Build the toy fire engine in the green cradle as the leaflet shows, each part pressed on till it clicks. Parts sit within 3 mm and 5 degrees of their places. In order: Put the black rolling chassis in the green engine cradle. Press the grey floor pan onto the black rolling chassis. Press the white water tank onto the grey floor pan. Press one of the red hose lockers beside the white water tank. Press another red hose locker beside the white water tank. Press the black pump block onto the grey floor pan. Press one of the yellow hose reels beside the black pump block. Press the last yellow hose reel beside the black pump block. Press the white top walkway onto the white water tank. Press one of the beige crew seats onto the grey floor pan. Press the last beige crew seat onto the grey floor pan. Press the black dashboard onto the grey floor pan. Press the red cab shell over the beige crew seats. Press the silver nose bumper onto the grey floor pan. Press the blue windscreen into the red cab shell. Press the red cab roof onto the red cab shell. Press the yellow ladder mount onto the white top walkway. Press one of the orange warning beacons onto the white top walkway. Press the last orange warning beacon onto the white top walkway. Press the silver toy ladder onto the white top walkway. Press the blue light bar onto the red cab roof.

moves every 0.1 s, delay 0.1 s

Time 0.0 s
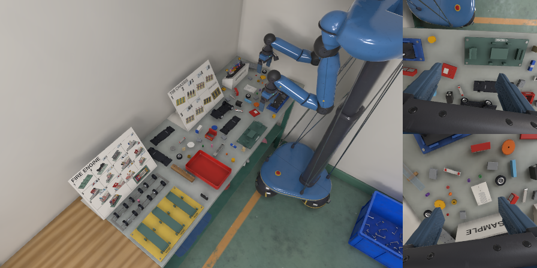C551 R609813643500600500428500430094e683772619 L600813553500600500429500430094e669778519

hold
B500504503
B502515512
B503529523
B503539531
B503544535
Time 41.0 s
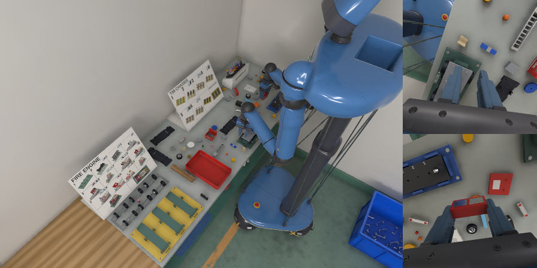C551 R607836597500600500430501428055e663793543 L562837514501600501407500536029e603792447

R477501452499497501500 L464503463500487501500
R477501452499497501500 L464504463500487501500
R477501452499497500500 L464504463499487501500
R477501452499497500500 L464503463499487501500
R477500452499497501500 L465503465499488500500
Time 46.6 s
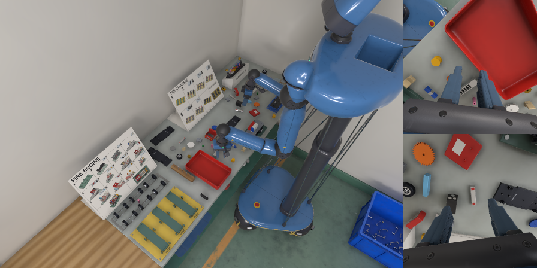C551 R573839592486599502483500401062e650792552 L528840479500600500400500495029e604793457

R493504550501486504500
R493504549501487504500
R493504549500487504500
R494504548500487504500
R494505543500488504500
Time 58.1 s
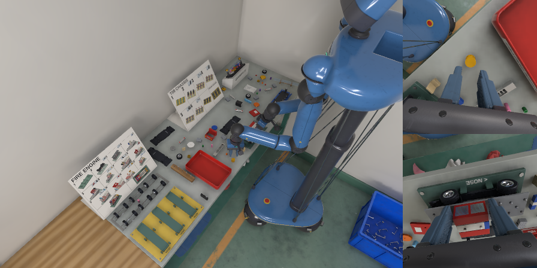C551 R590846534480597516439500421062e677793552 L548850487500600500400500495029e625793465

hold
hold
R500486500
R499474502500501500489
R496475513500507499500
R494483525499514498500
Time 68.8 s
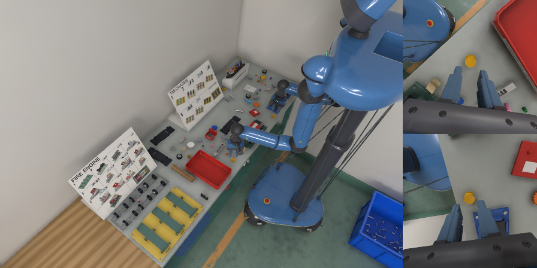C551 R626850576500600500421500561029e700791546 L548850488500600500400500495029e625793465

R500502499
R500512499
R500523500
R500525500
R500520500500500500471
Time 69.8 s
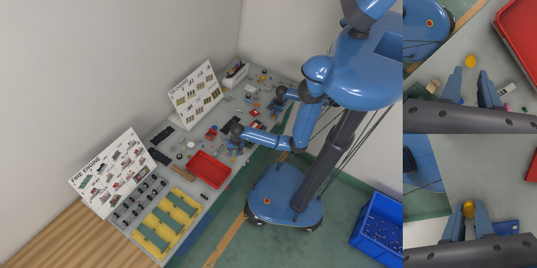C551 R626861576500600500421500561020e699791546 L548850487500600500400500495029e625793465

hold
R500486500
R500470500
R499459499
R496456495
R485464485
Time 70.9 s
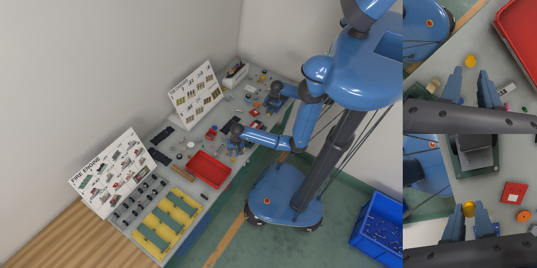C551 R610839560500600501421500561020e690793553 L548850488500600500400500495029e625793465

R474502474
R481501481
R490501490
R497500497
hold
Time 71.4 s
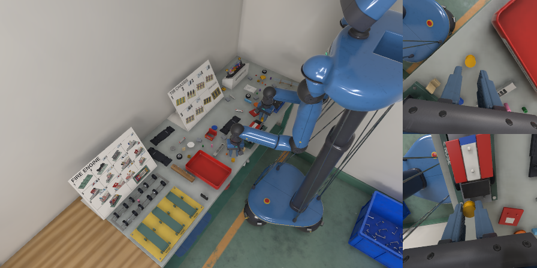C551 R599840550500600500421500561020e678793554 L548850487500600500400500495029e625793465

R500500500
L500502500
R500502500 L500513500
R500505500 L500523500
R500511500 L501524500
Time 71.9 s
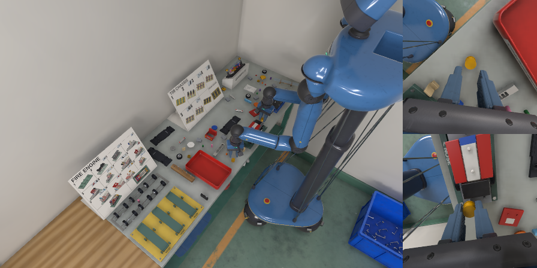C551 R599841550500600500421500561020e678793554 L548854487500600500400500495029e625793465

R500514500 L501520500500500500471
R500510500 L500512500
R500505500 L500505500
R500505500 L500501500
R500506500
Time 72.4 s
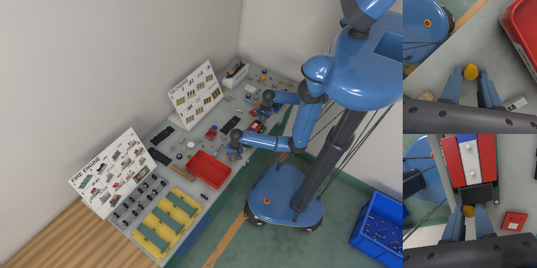C551 R599846550500600500421500561020e678793554 L548861488500600500400500495025e624793465

R500506500
R500507500
R500507500
R500509500
hold
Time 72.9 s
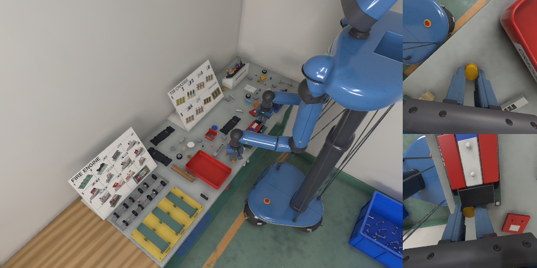C551 R599848550500600500421500561020e679793554 L549861487500600500400500495020e624793465

hold
hold
hold
hold
L498500501
hold
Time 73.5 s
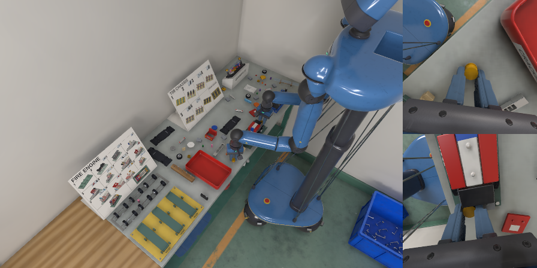C551 R599848550500600500421500561020e679793554 L549861487500600500400500495020e624793465

hold
hold
R500505500
R500501500500500500510
R500499500500500500508
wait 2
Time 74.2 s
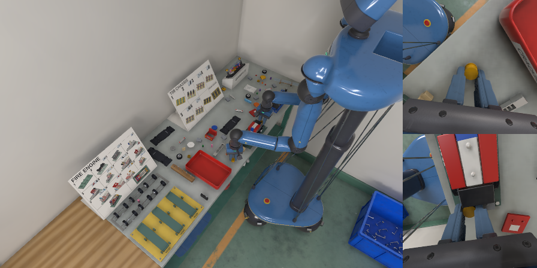C551 R599848550500600500421500561020e679793554 L548861488500600500400500495020e624793465

hold
hold
hold
hold
R500486500 L500486500
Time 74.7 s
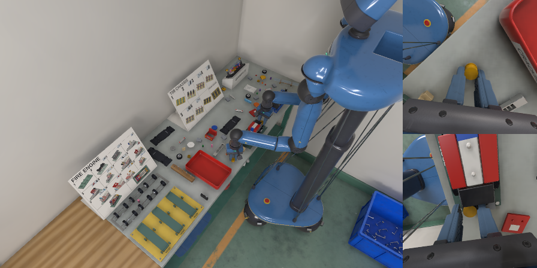C551 R599848550500600500421500561028e679793554 L548861488500600500400500495020e624793465

R500474503500498500537 L500470500
R499476518500492500500 L502458502
R497484533500485500500 L505454506
R496493544500479500500 L512462518
R496500549500476499500 L520474532
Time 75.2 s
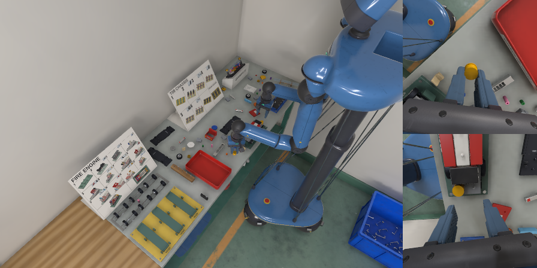C551 R598838560499600500412499547054e677793554 L549842490499600500400499495020e625793465

R495504551501476499500 L526486541
R495504552501476500500 L529494544
R496504552501476500500 L530497545
R496504552501476500500 L530498545
R495504551501476500500 L529498545
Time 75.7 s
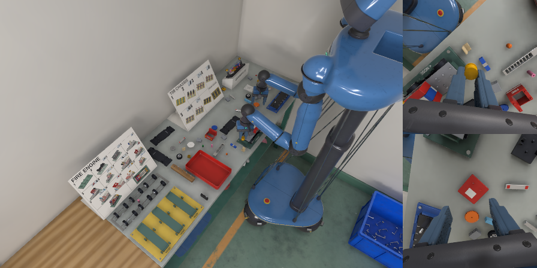C551 R596840588500600500400500503065e670792558 L564836513500600499400500495020e624792461

R495504551500476500500 L529498546
R495504552500476500500 L529498547
R495503552501476500500 L529498546
R496503551501476500500 L530498545
R496503551501476500500 L530498545
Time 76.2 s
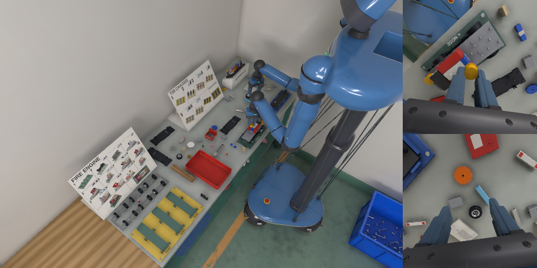C551 R593842617500600499409500458065e659789569 L580835537500600500400500495020e616793467

R496503551501476500500 L528500543
R495504550501476500500 L525504539
R496505546501477500500 L517512526
R497507539501480500500 L508518512
R497513524500488500500 L503513503
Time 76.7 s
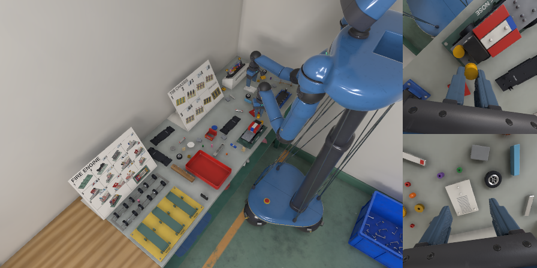C551 R591844644500600500436500423065e648781586 L592838556500600500400500495020e612792480

R498516510
R499511502
R500504500501500501500
hold
hold
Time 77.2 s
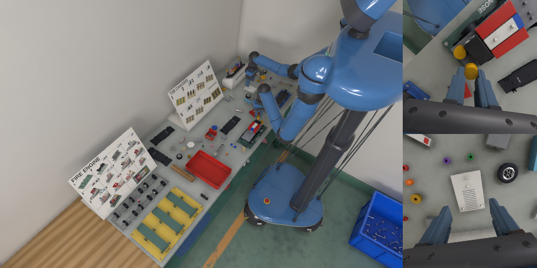C551 R591850648500600500442500418065e645777592 L592840556500600500400500495020e612792480

hold
hold
L501500500
R499499499
hold
hold
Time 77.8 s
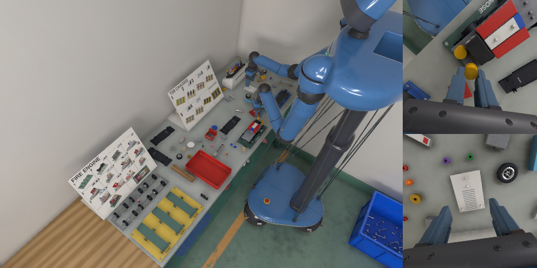C551 R590850648500600500442500418065e645777591 L593840557500600500400500495020e612792480

hold
R500509500 L500502499
R500518501 L500505499
R500521500 L500510499
R499519500 L500513500
R499516500 L500510500
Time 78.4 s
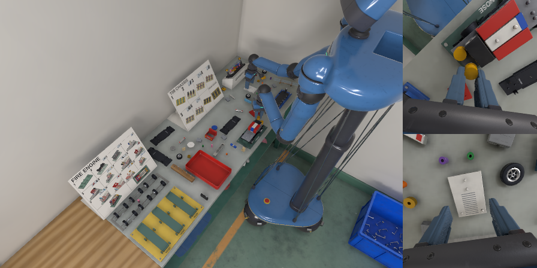C551 R590856648500600500442500418065e643776593 L593843556500600500400500495020e612792479

R500513500500500500460 L500505500
R500507500500500500460 L500504500
R500503500500500500460 L500505500
R500501500501500500460 L500506500
R500501500501500500490 L500507500
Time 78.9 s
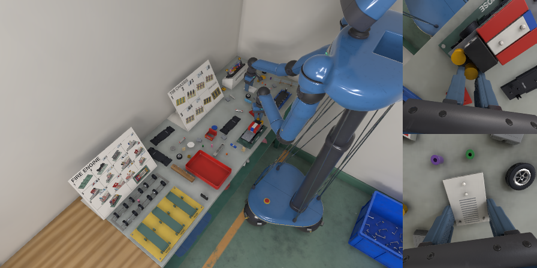C551 R590862649500600500442500418058e641773595 L593847557500600500400500495020e612792479

R500501500500500500490 L500507500
R500501500500500500490 L500507500
L500508500
hold
hold
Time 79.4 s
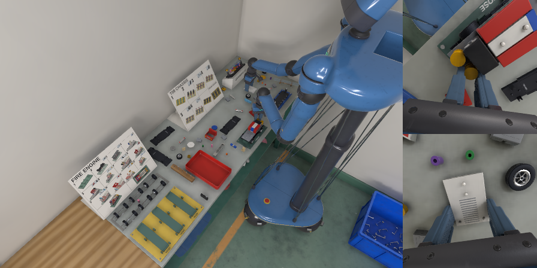C551 R590862648500600500442500418058e641773595 L593848557500600500400500495020e612792480

hold
hold
L500503499
L500499499500500500510
L500498500500500500508
L500498500
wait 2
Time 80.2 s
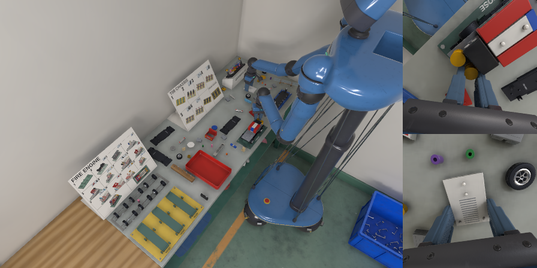C551 R590862649500600500442500418058e641773595 L593848556500600500400500495025e612793479

hold
hold
hold
R500487500 L500487500
R500472500 L497474499500501500495
R501460498 L486474494500508500500
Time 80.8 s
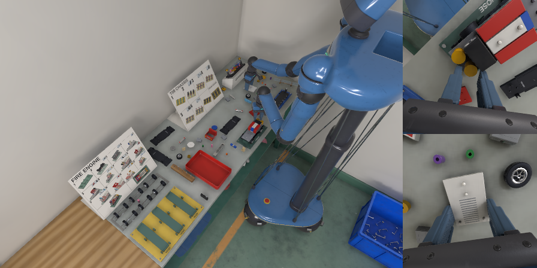C551 R590858649500600500442500418058e642774594 L592844557500600500400500495028e612792479

R502455494499498500500 L473482489500515500500
R505461483499492500500 L462490485500521500500
R509472470500485499500 L456497484500524500500
R512486459500479499500 L454500483500525500500
R514495453499476500500 L453500482500526501500
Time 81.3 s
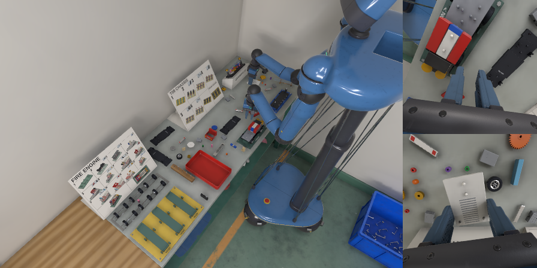C551 R593839639500600501456501410058e649782585 L574837550501600501405501530023e610792479

R515499451499475500500 L453499482500526501500
R515499450500475499500 L454499482499526501500
R515500450500475499500 L454500482499525501500
R515500450499475500500 L453500483500525501500
R515500450499475500500 L455500484500524501500
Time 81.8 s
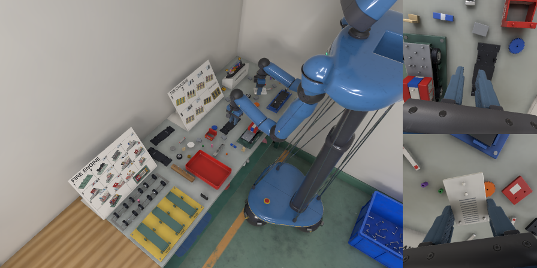C551 R601838612500600501502501400058e663791567 L548837540501600500430500571023e603791482

R515499451499475500500 L459500485500522501500
R515499451499476500500 L468500488500518501500
R515500451500476500500 L477500491500513501500
R515500451500475500500 L488499496500507501500
R515499451499475500500 L496499499
